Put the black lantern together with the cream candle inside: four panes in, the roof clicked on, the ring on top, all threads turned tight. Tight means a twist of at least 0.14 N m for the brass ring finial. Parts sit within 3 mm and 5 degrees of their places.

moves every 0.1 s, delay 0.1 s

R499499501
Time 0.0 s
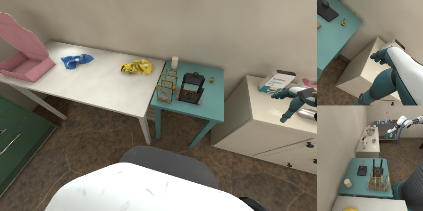C557 R627604316500600500526500597096t515488623i521606624m504606625r487607622l472604602e627558211 E515557

hold
Ri501500500r500489501l500498501
Ri502500500m501500500r500458494l502476507
Ri502500500m502500500r502437467l506446496
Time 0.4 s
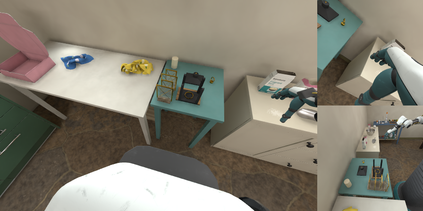C557 R627604316499600500526500597096t515488623i522605624m504606625r487590622l472598605e627558211 E515557

Rm502500500r503449447l507439468
Rr502477457l505461455
Rl501489465
Rr500500496l500500486
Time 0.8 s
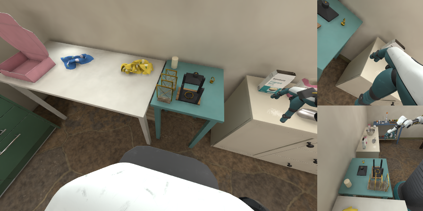C557 R627604316499600500526500597096t515488623i523606624m506606625r490540571l479538566e627558211 E515557

Rt500501500i501499500m500499500r500501495l500501493
R501498502500501499500t500512501i500485501m500488500e496523501
R502498504i500485501e489559510
R498499509500500500500t500514501i500487500m500488500
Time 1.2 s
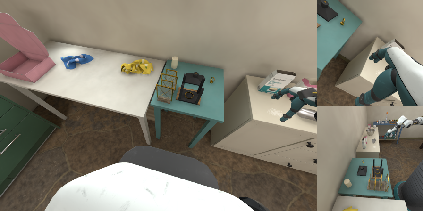C557 R628604316500600500527500596080t515499624i523591625m506595625r490540566l478539559e626567212 E515557

R495499512t500505500i500496500m500495500
R495499512t500505500i500498500m500495500
R497499510t500505500i500497500m500498500
R498498509t500514500i500493500m500494499r500500498l501501498
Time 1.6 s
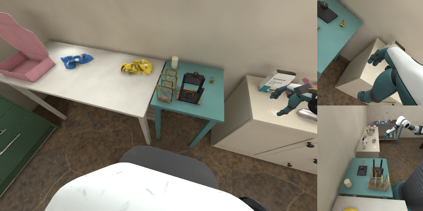C557 R626604320500600500526500597067t515506624i523587625m506590625r490540566l478539559e618590223 E515557

R499499510t500501500i500501500m500498500r501500500l501500500
R500498519500500499500t500497500i500503500r500500501
R501499529500499498500r500500501
R500498537499499497500
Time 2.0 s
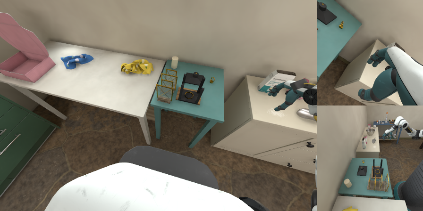C557 R627604327500600500526500597067t515506625i523588625m506588625r490540566l479539559e609600239 E515557

R504499545498499494500
R509498553498499492500
R514498559498498491500
R517498560498498490500
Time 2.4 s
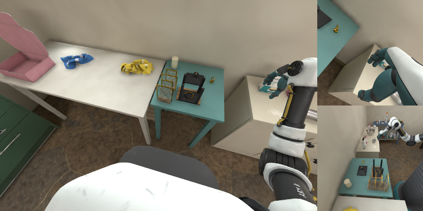C557 R631604349509600497523501597068t515506625i523588625m506588625r490540566l479539559e593603267 E515557

R518498557499498490500
R517498552499498490500
R515498545499498490500
R512498537499498491500
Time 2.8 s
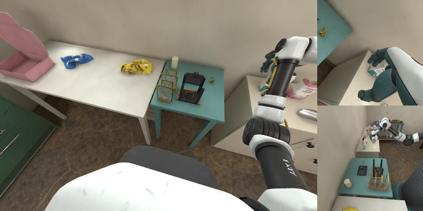C557 R637604366519598495521501598068t515506625i523588625m506588625r490540566l479539559e585590286 E515557

R507498522500499493500
R504498509
hold
hold
